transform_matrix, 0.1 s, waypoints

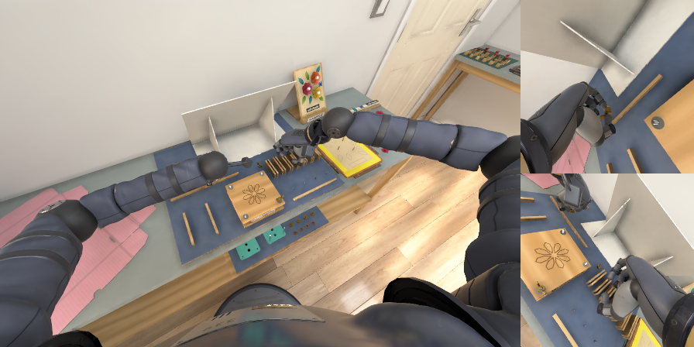R 529 -160 141, 0 0 -100, 71 70 0, 16, tips 17 25 107, 17 69 108, 7 44 74, -10 40 66, -21 39 60. L 534 126 80, -1 26 -96, -97 -24 -5, 2, tips 18 -34 106, 19 -57 108, 7 -44 64, -10 -41 58, -22 -41 52. Base. Head -8 53. Camera 123 -10 632, 59 -8 -80, -13 -99 0
right matrix: -0.704 0.710 0.000 0.529 0.710 0.704 -0.004 -0.160 -0.003 -0.003 -1.000 0.141; gripper: 0.016; thumb: 0.017 0.025 0.107; index: 0.017 0.069 0.108; middle: 0.007 0.044 0.074; ring: -0.010 0.040 0.066; little: -0.021 0.039 0.060
left matrix: 0.241 -0.971 -0.012 0.534 -0.935 -0.235 0.264 0.126 -0.259 -0.052 -0.964 0.080; gripper: 0.002; thumb: 0.018 -0.034 0.106; index: 0.019 -0.057 0.108; middle: 0.007 -0.044 0.064; ring: -0.010 -0.041 0.058; little: -0.022 -0.041 0.052
base: 0.000 0.000 0.000
head: -0.134 0.931

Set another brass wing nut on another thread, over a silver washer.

right matrix: -0.700 0.715 -0.004 0.529 0.715 0.700 -0.007 -0.160 -0.002 -0.007 -1.000 0.141; gripper: 0.017; little: -0.021 0.040 0.059
left matrix: 0.260 -0.965 -0.022 0.504 -0.931 -0.257 0.259 0.061 -0.256 -0.047 -0.966 0.091; gripper: 0.000; thumb: 0.017 -0.035 0.105; index: 0.019 -0.054 0.106; middle: 0.007 -0.045 0.065; ring: -0.010 -0.043 0.058; little: -0.021 -0.041 0.052
base: 0.001 0.000 -0.001
head: -0.131 0.931
